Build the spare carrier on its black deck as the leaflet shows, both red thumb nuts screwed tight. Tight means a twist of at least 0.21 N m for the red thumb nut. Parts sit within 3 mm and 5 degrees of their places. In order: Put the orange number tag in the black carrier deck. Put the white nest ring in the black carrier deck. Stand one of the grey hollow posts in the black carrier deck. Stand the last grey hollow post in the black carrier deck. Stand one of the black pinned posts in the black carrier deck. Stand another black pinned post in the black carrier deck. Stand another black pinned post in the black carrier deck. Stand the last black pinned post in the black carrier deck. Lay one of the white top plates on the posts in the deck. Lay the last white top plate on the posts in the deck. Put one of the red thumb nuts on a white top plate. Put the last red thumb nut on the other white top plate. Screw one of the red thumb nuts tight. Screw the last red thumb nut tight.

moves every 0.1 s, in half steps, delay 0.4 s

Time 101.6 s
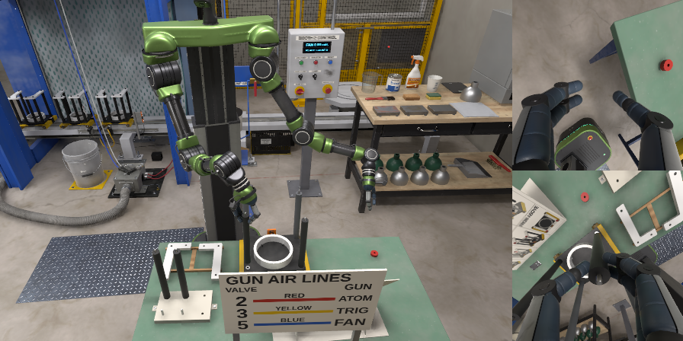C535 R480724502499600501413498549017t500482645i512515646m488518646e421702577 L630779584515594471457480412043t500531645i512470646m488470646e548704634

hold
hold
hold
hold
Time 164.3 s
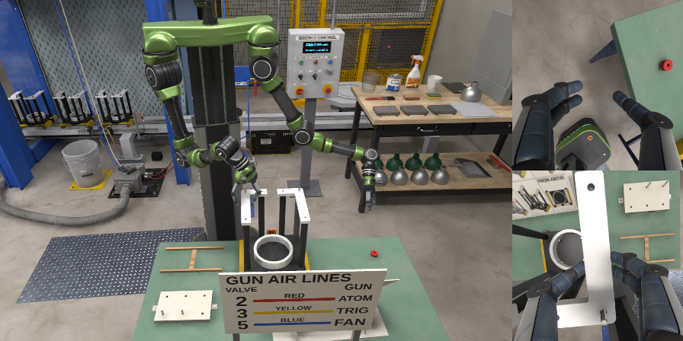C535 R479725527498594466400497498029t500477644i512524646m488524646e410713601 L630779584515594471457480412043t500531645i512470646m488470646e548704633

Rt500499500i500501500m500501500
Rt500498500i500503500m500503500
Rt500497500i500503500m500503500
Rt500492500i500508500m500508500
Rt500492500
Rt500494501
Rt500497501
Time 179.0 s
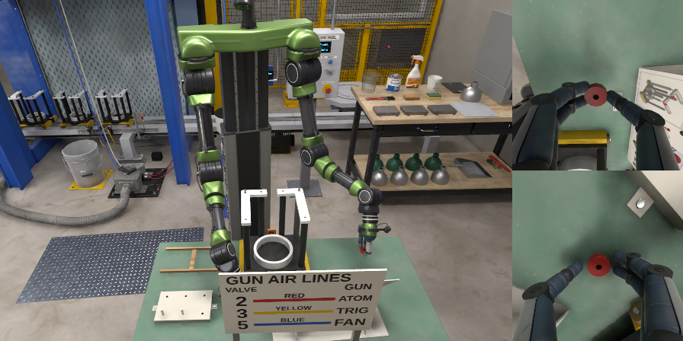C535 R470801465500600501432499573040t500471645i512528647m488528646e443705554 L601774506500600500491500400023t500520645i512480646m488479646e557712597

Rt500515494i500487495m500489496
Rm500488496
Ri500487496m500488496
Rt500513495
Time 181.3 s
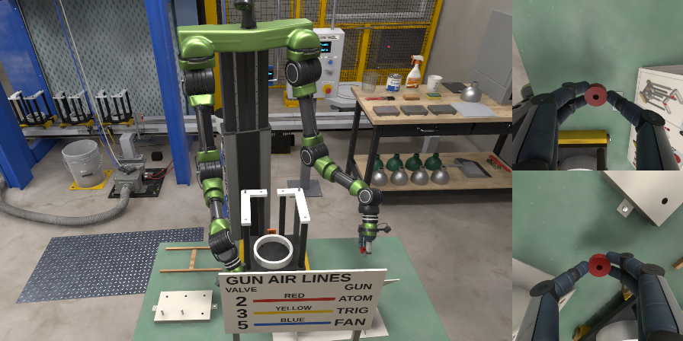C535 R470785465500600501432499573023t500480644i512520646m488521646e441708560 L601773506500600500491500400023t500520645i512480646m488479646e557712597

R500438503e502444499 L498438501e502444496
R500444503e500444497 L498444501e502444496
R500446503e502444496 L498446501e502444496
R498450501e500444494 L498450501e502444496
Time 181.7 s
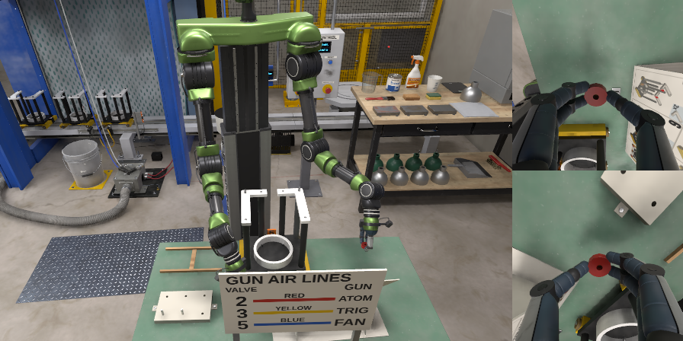C535 R470776465500600500432499573023t500480644i512520646m488521646e441700561 L601763506500600500491500400023t500520645i512480646m488479646e557703597

R498462501e502446493 L500462503e502448496
hold
hold
hold
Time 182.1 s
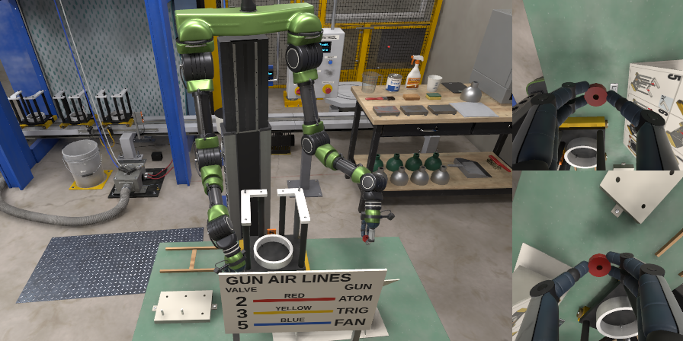C535 R470767465500600501432499573023t500480644i512520646m488521646e441691561 L601754506500600500491500400023t500520645i512480646m488479646e557694597

hold
L498496501 B498500500
B492498500
B482495500
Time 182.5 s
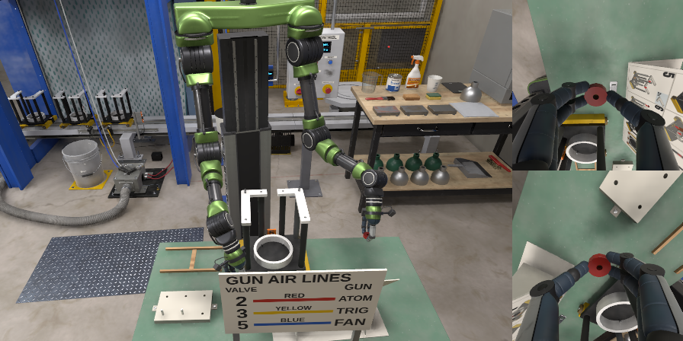C535 R470765465500600501432499573023t500480644i512520646m488521646e441687560 L601752506500600500491500400023t500520645i512480646m488479646e557690597

B471491500
B461489500
B452486500
B445484499
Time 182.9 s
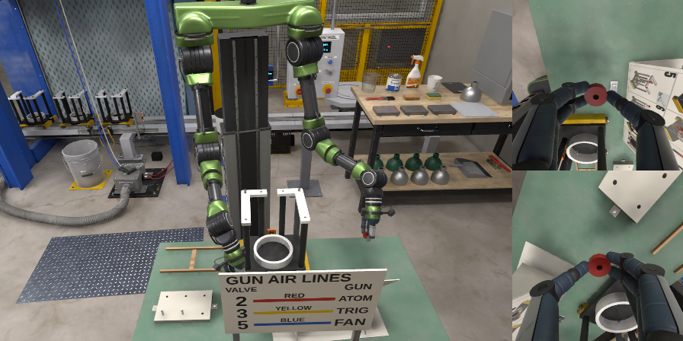C535 R469765467499600501432499573023t500480644i512520646m488521646e440687564 L600753508500600500491500400023t500520645i512480646m488480646e555691601

B440483499
B437483500
B436482500
B437482500
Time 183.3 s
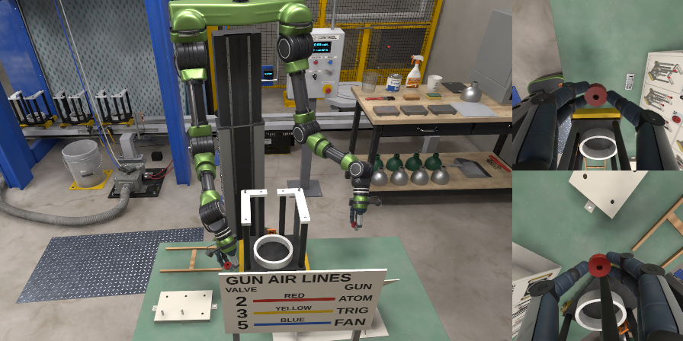C535 R458764487499600501432499573023t500480644i512520646m488521646e429687583 L589752527500600500491500400023t500520645i512480646m488480646e545691619

Rt500512496m500487496 B439483500
B443484500
B450486499
B458488499
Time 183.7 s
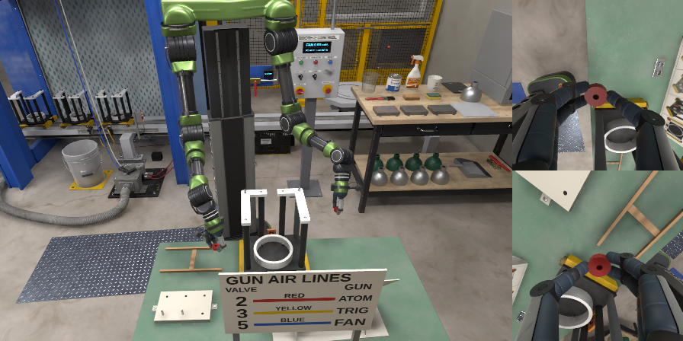C535 R444764512500600501432499573023t500480644i512520646m488521646e416687607 L575752552500600500491500400023t500520645i512480646m488480646e532690644

B467491500
B477493500
B487496500
hold
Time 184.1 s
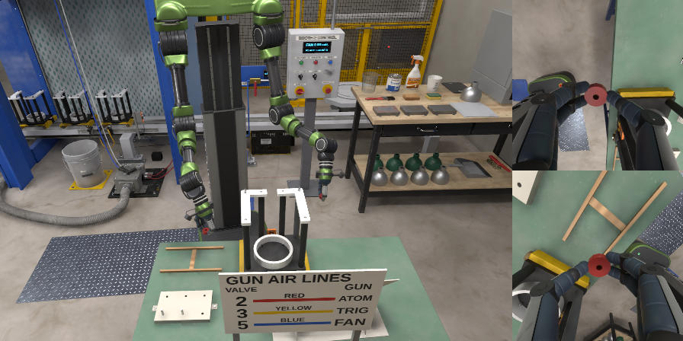C535 R433764533500600500432500574022t500480644i512520646m488520646e405687627 L564751573500600500491500400023t500520645i512480646m488480646e521690664

Lt500488496i500513495
hold
hold
hold
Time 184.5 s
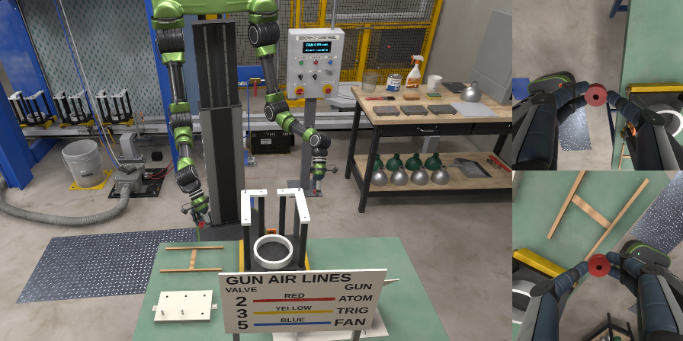C535 R430764539500600500432500574022t500480644i512520646m488520646e402686633 L561752579500600500491500400023t500520645i512480646m488480646e518690670

hold
hold
hold
hold
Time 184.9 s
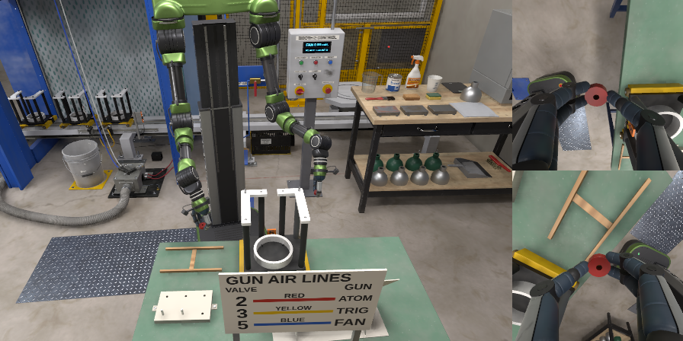C535 R430765538499600501432499574022t500480644i512520646m488520646e402687633 L561752578500600500491500400023t500520645i512481646m488480646e518690670

R507488502500492500500 L485482486
R512476505500482500500 L470462471
R521456509500470500500 L453436451
R528442511500460500500 L442418439
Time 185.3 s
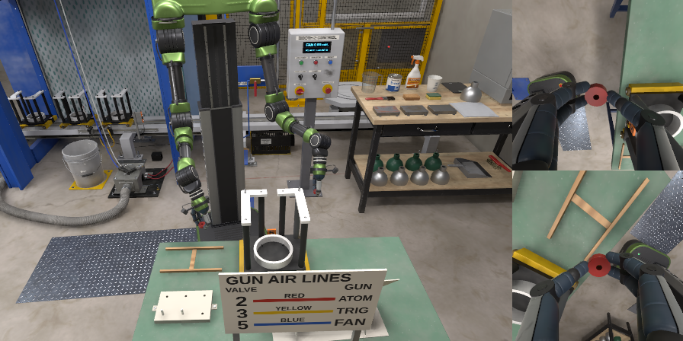C535 R430764538500600501432499574022t500480644i512520646m488520646e402687633 L561752578500600500491500400023t500520645i512481646m488480646e518690670

R534430513500454500500 L440404427
R539426512500452500500 L444396422500498500500
R540426513502452499500 L454388421
R542426512502452499500 L463384423
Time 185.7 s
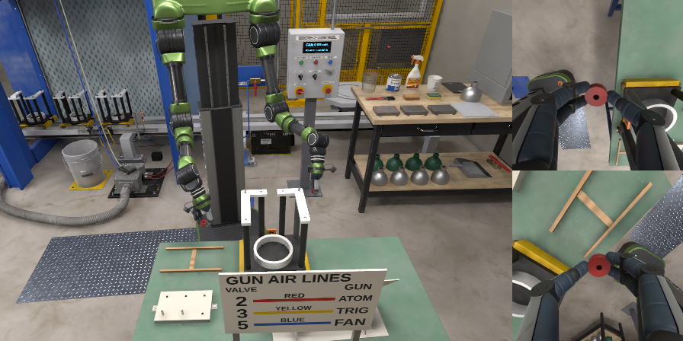C535 R433759539499600500423499563022t500480644i512520646m488520646e402687634 L555744572500600500491500400023t500520645i512481646m488480646e517689666

R540426513502452499500 L466382426
R543426513502452499500 L457388429
R543426513500452500500 L431418438501498502500
R543428513500450500500 L412454449t500487496i500511497m500513496
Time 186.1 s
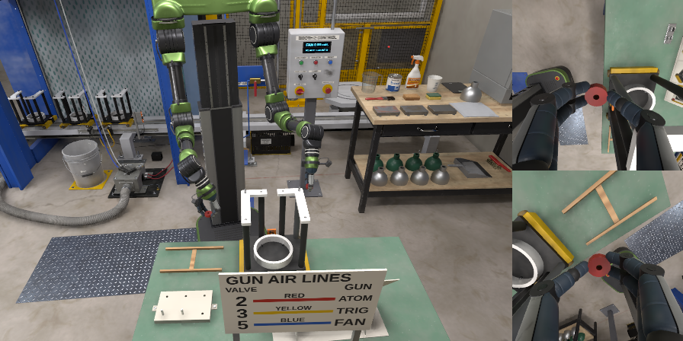C535 R440747541499600500408499540022t500480644i512520646m488520646e404686632 L547726558500600500492500400023t500520645i512481646m488480646e517685656

R543430513500450500500 L415490465
R546430513502452499500 L435510479
R549432514502452499500 L464514492
R553434513502452499500 L483508499497500500500
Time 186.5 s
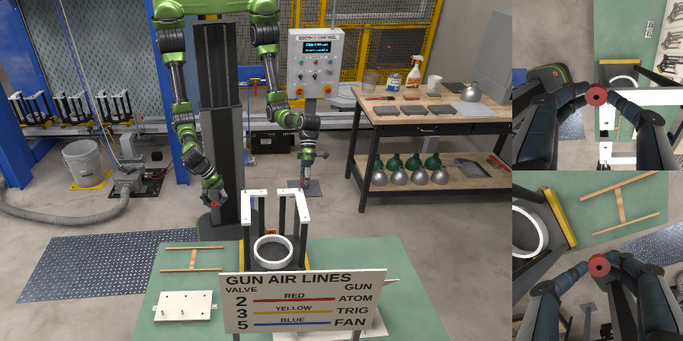C535 R447735542499600500401499513022t500480644i512520646m488520646e406684629 L538712547500600501493501400023t500520645i512481646m488480646e516680645

R559440513502452499500
R563444512500452500500
R567452514500452500500
R569458512500452500500
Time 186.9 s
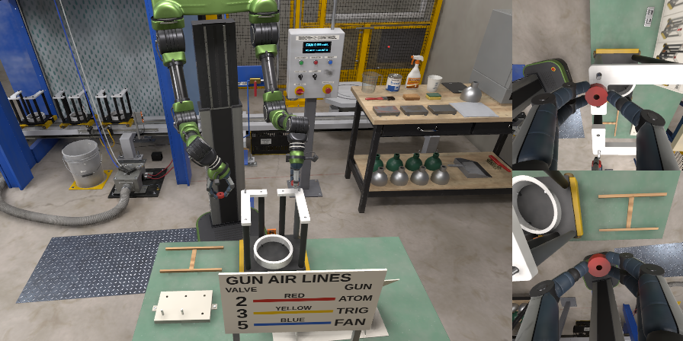C535 R455724544500600500401500485022t500480644i512520646m488520646e410681624 L529714544500600501493501400023t500521645i512481646m488480646e513679644

R567466511502452499500
R563472509502456499500
R549486508502466499500
R532498507500476500500
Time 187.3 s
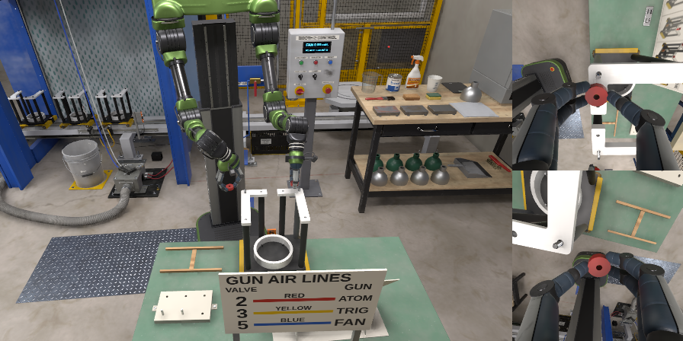C535 R465716546500600499409499459022t500480644i512520646m488520646e417675618 L529714544500600500493500400023t500521645i512481646m488480646e513680644

R515502505
hold
hold
hold
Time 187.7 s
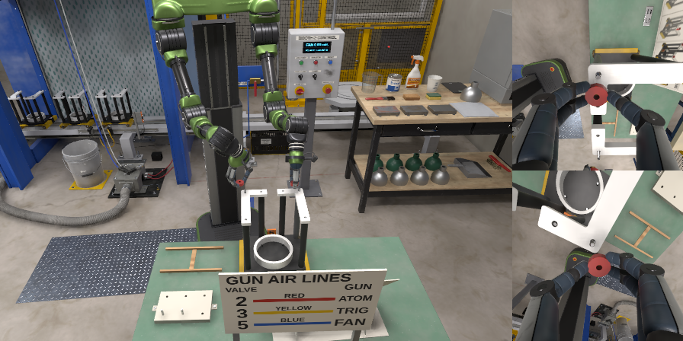C535 R474713547500600500420500441022t500480644i512520646m488520646e422670614 L530714544500600500493500400023t500521645i512481646m488480646e513680644

hold
hold
hold
hold
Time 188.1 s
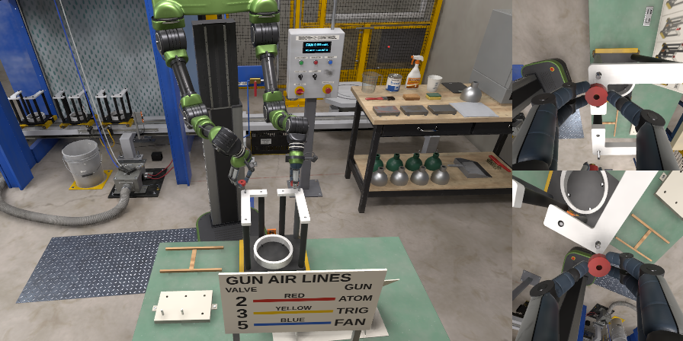C535 R475714547500600500421500439022t500480644i512520646m488520646e423669614 L529714544500600500493500400023t500521645i512481646m488480646e513680644

hold
R505502493 L510500499
R513504484500500503500 L521500500502500499500
R517504477 L530500498
R516502479498500504500 L530502498
R511508485 L520506499
R505512493 L510512502
R500516500 L503514503500500500500
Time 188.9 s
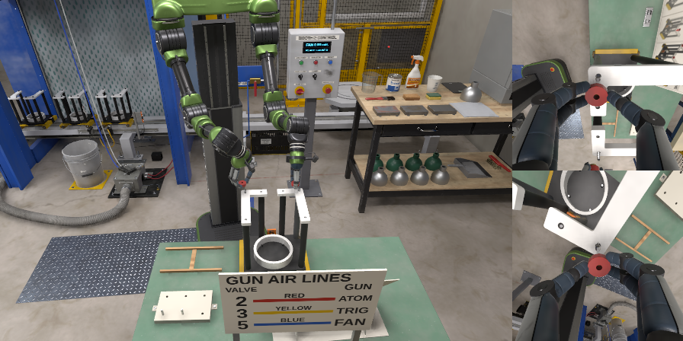C535 R476714545499600500421499439022t500480644i512520646m488520646e425667611 L532714544500600500493500400023t500521645i512481646m488480646e514679644

R497516503 L498518504
R497516503 L497518503
R498516501 L497522503
R498512501
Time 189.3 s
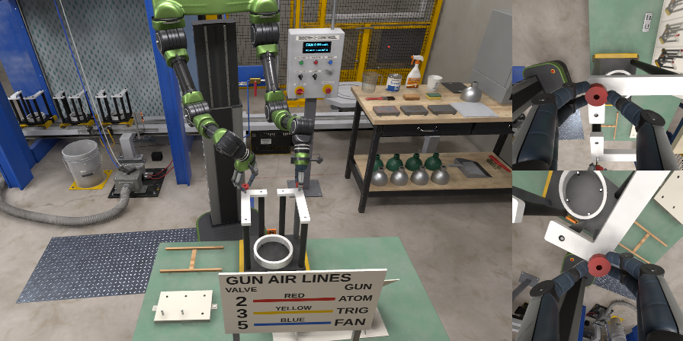C535 R479716543498600500421498439022t500480644i512520646m488520646e426664610 L535716543500600501493501400023t500521645i512481646m488480646e515679643

hold
hold
R498502501500508500500 L500502503500508500500
R498502501500520500500 L500500503500522500500
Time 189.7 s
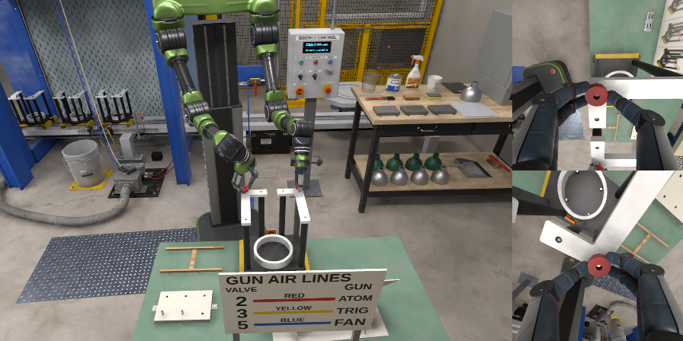C535 R479719543498600499421498439022t500480644i512519646m488520646e426664610 L535719544500600501493501400023t500520645i512481646m488480646e515679644

R498502501500552500500 L500502503500560500500
R498502501500582500500 L500502503500600500500
R498502501500606500500 L498502501500630500500
R498502501500618500500 L498502501500644500500
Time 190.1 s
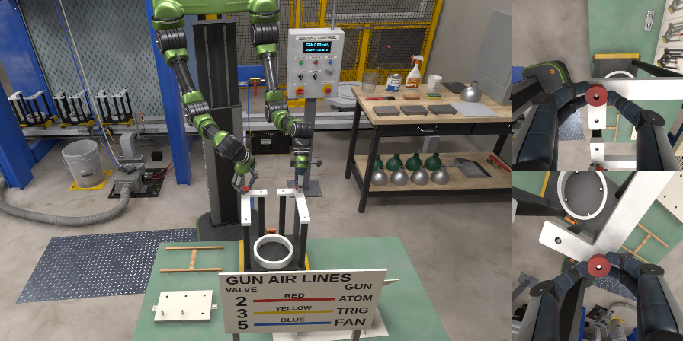C535 R479719543498600499420498440022t500480644i512519646m488520646e426665610 L535719544500600501491501400023t500520645i512481646m488480646e515679644

R498502501500622500500 L498502501500650503500
R497502500499622498500 L500502503500650503500
R497502500499622498500 L500500503500650503500
R499502498499616498500 L500500503500642503500
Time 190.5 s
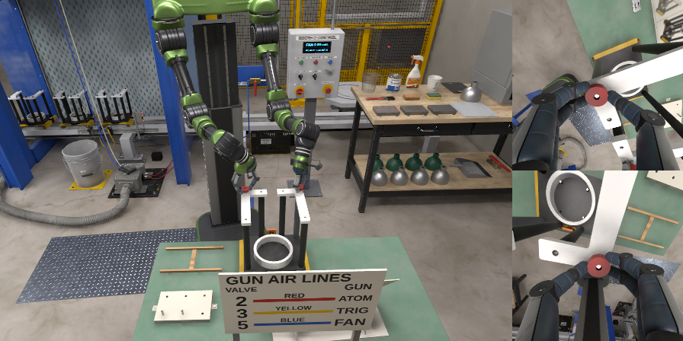C535 R478719542497600500402497481022t500479645i512519646m488520646e423672617 L535719544501600501441502419023t500521645i512481646m488481646e520674638

R500502500499584498500 L497500503501604504500
R500502500499548498500 Lt500485495m500510496
L498500501501524502500
hold
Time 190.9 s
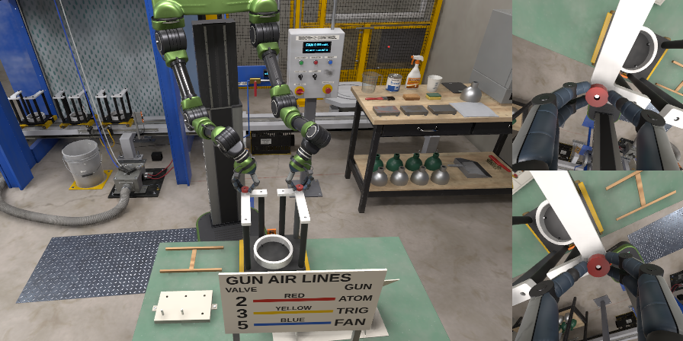C535 R478719542498600503412497547022t500479645i512519646m488519646e422678624 L535719544502600500400502490023t500521645i512482646m488481646e524662627

hold
hold
R498502501500498500500t500506499i500494499m500494498 L498500501500498500500t500492498i500505499m500505499
R500502503500494500500t500500499i500499500m500499500 L498500501500494500500t500501500i500501500m500501500
